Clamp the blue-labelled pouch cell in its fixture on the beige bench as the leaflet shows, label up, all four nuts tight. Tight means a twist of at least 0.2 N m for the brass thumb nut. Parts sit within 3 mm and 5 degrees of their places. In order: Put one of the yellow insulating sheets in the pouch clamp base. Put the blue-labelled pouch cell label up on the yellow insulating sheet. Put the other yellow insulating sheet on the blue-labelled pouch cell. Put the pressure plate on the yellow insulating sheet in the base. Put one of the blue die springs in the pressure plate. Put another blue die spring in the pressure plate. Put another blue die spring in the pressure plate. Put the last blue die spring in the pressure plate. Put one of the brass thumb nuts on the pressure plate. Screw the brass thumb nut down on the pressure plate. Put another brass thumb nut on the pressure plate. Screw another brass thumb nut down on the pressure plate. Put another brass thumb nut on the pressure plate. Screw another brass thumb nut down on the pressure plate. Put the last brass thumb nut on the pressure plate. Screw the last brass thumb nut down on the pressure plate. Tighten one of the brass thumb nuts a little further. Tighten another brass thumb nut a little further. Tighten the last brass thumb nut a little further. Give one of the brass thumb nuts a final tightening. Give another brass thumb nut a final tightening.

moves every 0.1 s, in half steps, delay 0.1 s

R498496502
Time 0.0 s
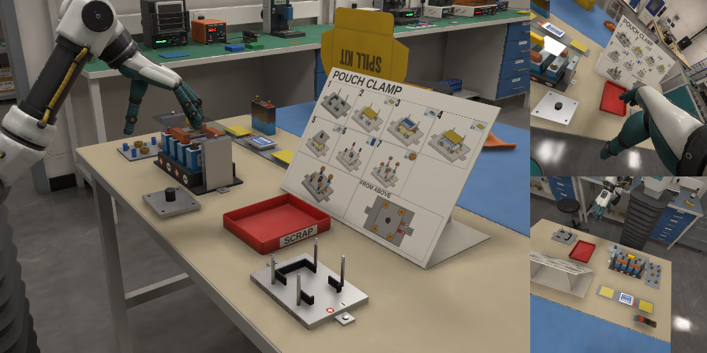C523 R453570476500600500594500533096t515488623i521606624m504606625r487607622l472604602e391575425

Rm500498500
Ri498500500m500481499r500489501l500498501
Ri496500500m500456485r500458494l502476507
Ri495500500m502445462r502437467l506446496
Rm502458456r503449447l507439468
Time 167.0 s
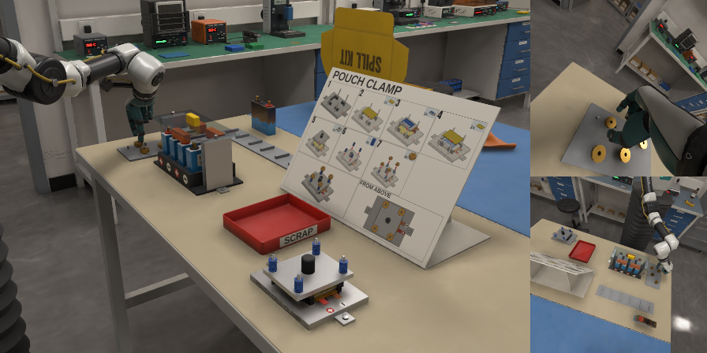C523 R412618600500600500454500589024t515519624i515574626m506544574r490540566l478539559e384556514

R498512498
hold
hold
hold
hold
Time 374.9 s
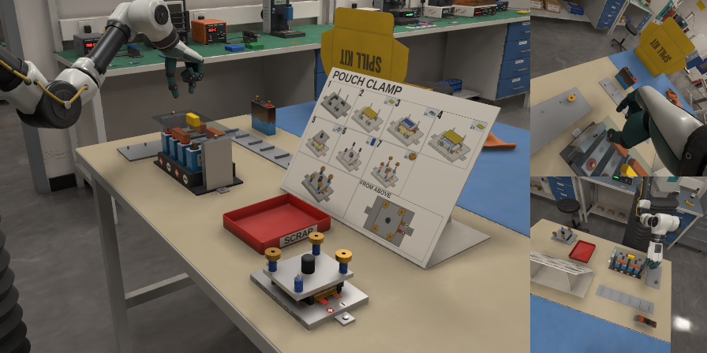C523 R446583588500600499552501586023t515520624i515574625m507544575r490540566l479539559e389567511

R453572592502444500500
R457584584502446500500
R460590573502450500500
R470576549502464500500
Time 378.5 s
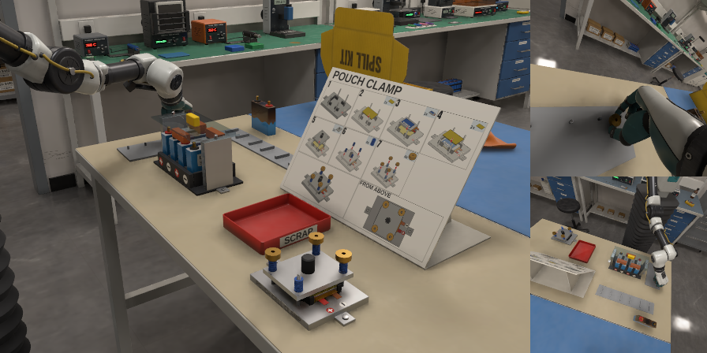C523 R435621611500600500505500600013t515526624i516564625m507544575r490540566l479539559e389554525

R498484498i501492498
R498460498m500500497r500500497l501500497
R513434493500492500500t501508498m500500497r500500497l501501498
R543416482500478498500m500500497r500500497l501501498
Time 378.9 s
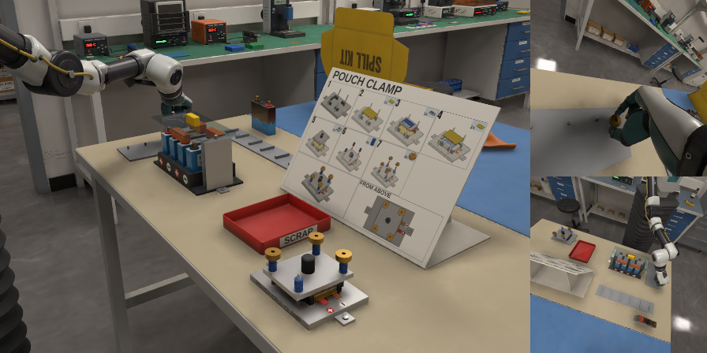C523 R436614610500600500502500600012t515527624i516563625m507544571r490540562l479540556e390556524

R570418466500470498500m500500497r500500497l500500498
R586434447500470500500m500500497r500500497l500500498
R589452429500476502500
R585460415500486502500t501507499m500500497r500501498l500501498
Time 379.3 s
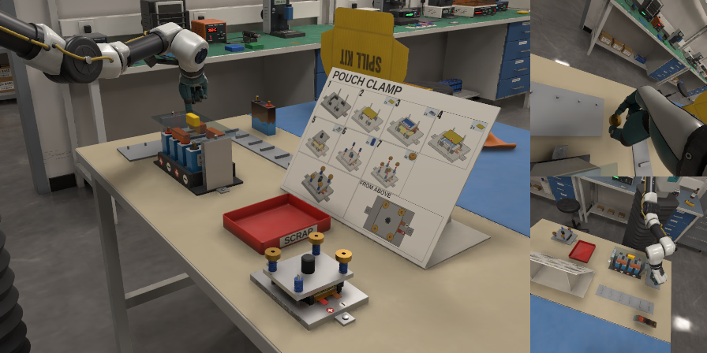C523 R451602602501600500484500599011t515527624i516563625m507544567r491540559l479540554e400549522

R576466404500496500500
R572470398500502500500m500500497r499501498l500501498
R568476398500506502500
R570478396500508502500
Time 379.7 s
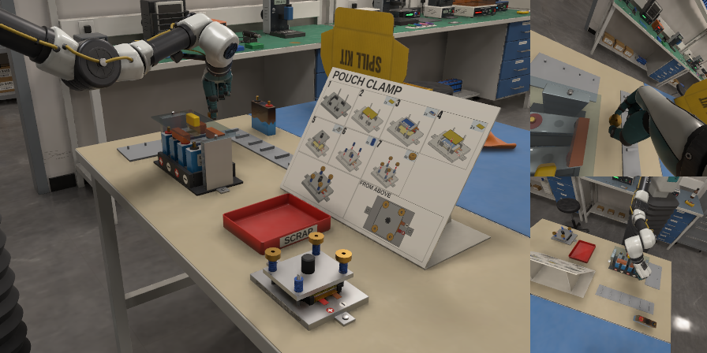C523 R470595579500600501482499598012t515527624i516563625m507544564r490541557l479541551e415550506

R566480396500510502500m500501499r500502499
R564480395500512502500
R558484395500512502500
R556486393498510500500
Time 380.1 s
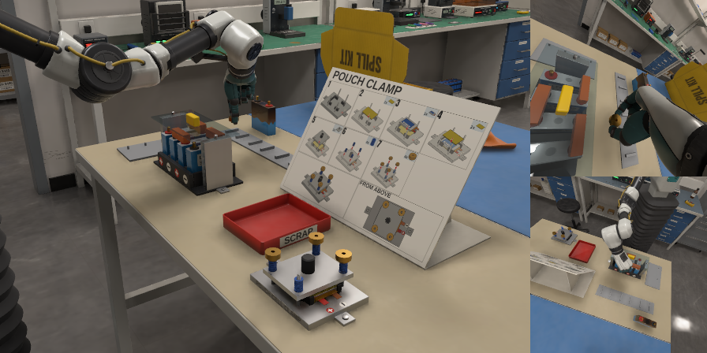C523 R485592556499600501490499600012t515527624i516563625m507545563r490542556l478541551e424549488

R546490398500510500500
R538494399500512500500
R528502395500512500500
R516508400500512500500
